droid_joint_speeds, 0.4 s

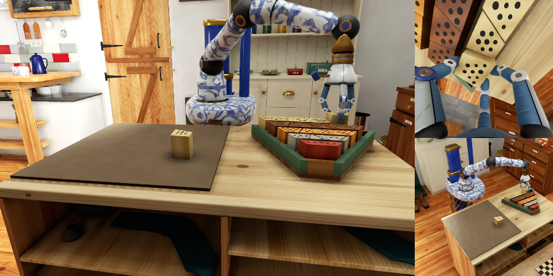R joints -29 54 44 66 -43 71 -101, 460 453 99, 12 0 -99, -99 12 -12, 45, tips 0 -55 146, 16 11 146, -14 11 146. Torso joints 480. Base. Camera 1320 185 285, -94 -16 -30, -16 99 -2

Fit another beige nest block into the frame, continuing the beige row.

[0.03, 0.09, 0.03, -0.09, 0.06, 0.03, -0.09, 0.78, 0.000, 0.000, 0.000, 0.000, 0.000, 0.000, 0.000, 0.000, 0.000, 0.000, 0.000, 0.000, 0.000]
